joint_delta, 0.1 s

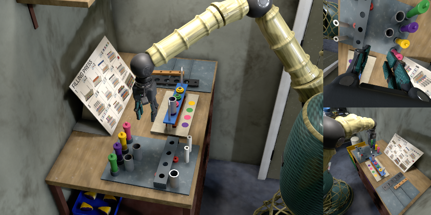R joints 145 8 39 88 -28 -70 -49, 749 17 201, -1 0 -100, 100 0 -1, 46. Torso joints 475. Camera 405 997 1140, 21 -72 -66, -97 -25 -3

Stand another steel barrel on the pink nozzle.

R465466508472499521515500
